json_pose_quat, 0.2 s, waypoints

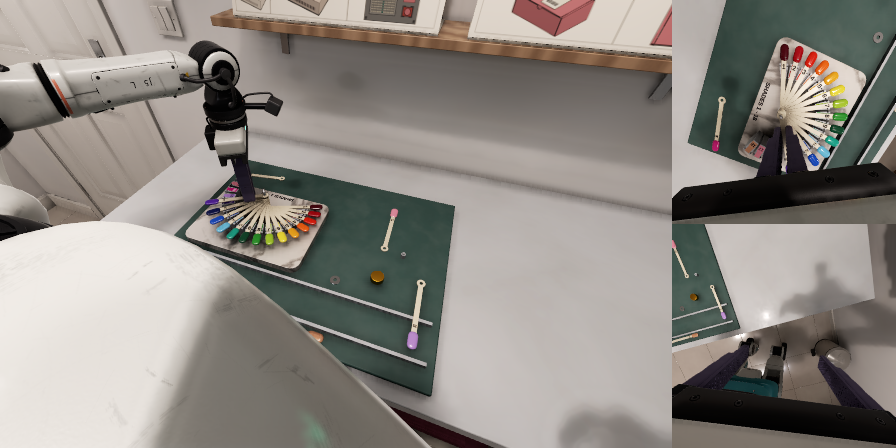R 326 -152 301, 0 0 -100, 0 -100 0, 128. L 360 536 78, 0 0 -100, -57 -82 0, 8. Base. Camera 128 55 501, 50 48 -72, 69 -73 0
{"right": {"position": [0.326, -0.152, 0.301], "rotation": [0.000, -1.000, 0.000, 0.000], "gripper": 0.128}, "left": {"position": [0.360, 0.536, 0.078], "rotation": [0.002, -0.954, 0.301, 0.001], "gripper": 0.008}, "base": [0.000, 0.000, 0.000]}

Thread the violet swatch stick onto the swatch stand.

{"left": {"position": [0.360, 0.536, 0.075], "rotation": [0.000, -0.952, 0.307, 0.002], "gripper": 0.020}}
